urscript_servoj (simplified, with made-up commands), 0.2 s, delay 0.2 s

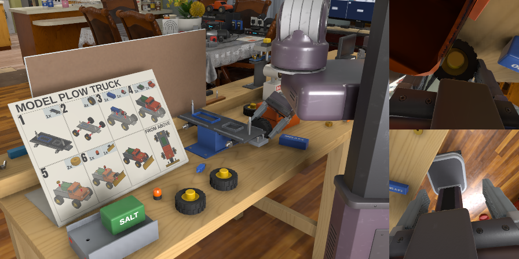R joints -13 11 25 125 0 19 13, 326 -128 1019, 0 0 -100, 0 -100 0, 94. L joints -20 79 -9 117 133 -44 -147, 289 227 855, -34 66 -66, -65 -68 -34, 75. Torso joints 799. Base. Camera -801 406 1329, 91 4 -40, 4 -100 -2
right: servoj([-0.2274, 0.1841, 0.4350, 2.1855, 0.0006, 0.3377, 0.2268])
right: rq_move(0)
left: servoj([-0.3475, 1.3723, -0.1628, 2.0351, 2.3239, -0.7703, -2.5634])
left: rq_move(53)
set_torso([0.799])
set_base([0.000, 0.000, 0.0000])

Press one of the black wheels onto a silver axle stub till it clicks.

right: servoj([-0.2279, 0.1840, 0.4349, 2.1856, -0.0004, 0.3378, 0.2281])
left: servoj([-0.3370, 1.3651, -0.1513, 2.0570, 2.2892, -0.7548, -2.5313])
left: rq_move(80)
